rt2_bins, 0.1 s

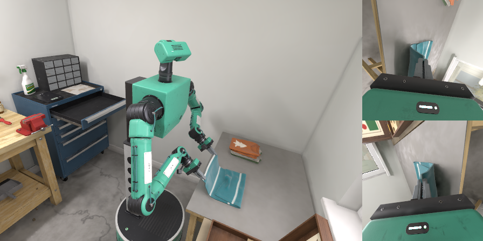R 383 -62 913, 82 2 -57, -57 1 -82, 3. L 381 206 913, 82 -1 -57, 57 2 82, 3. Base. Camera 530 -927 1740, -32 83 -47, 91 41 10

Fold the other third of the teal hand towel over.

0 137 128 132 129 140 129 254 137 128 132 128 140 127 255 128 128 128
